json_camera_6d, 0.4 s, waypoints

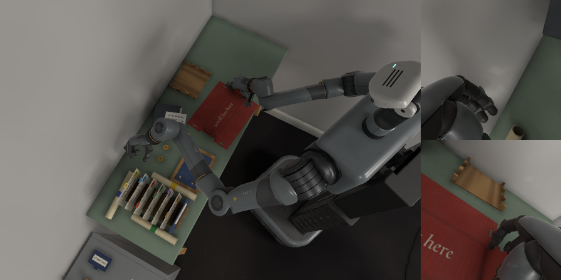R 130 -216 1586, 2 29 96, -72 -66 21, 30, tips 17 15 109, 27 79 114, 6 44 69, -13 41 61. L -292 66 1410, -20 80 57, 92 35 -17, 39, tips 17 -19 124, 26 -75 125, 6 -75 124, -13 -40 67. Base. Camera 2267, -1 -30 -95
{"right": {"position": [0.130, -0.216, 1.586], "rotation": [-0.694, 0.693, -0.195, -0.720, -0.660, 0.213], "gripper": 0.030, "thumb": [0.017, 0.015, 0.109], "index": [0.027, 0.079, 0.114], "middle": [0.006, 0.044, 0.069], "ring": [-0.013, 0.041, 0.061]}, "left": {"position": [-0.292, 0.066, 1.410], "rotation": [0.342, -0.492, 0.801, 0.919, 0.355, -0.174], "gripper": 0.039, "thumb": [0.017, -0.019, 0.124], "index": [0.026, -0.075, 0.125], "middle": [0.006, -0.075, 0.124], "ring": [-0.013, -0.040, 0.067]}, "base": [0.000, 0.000, 0.000]}

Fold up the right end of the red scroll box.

{"right": {"position": [0.130, -0.216, 1.586], "rotation": [-0.689, 0.697, -0.200, -0.725, -0.657, 0.206], "gripper": 0.015, "thumb": [0.018, 0.019, 0.109], "index": [0.027, 0.076, 0.113], "middle": [0.006, 0.044, 0.069], "ring": [-0.013, 0.041, 0.062]}, "left": {"position": [-0.292, 0.066, 1.409], "rotation": [0.342, -0.492, 0.801, 0.919, 0.355, -0.174], "gripper": 0.039, "thumb": [0.017, -0.018, 0.124], "index": [0.027, -0.075, 0.125], "middle": [0.006, -0.076, 0.124], "ring": [-0.013, -0.040, 0.067]}, "base": [0.000, 0.000, 0.000]}
